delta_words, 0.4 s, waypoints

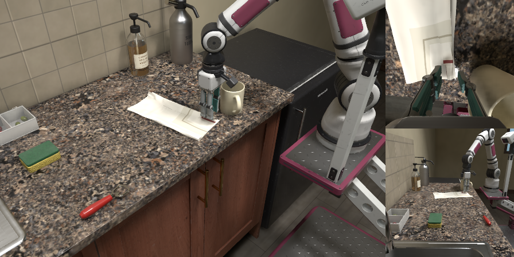R 57 626 933, 0 100 0, 61 0 79, 36. Camera 669, 0 60 80, 100 1 0

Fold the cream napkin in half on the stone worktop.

R right 2 down 20 away 3 tipaway 0 close 18
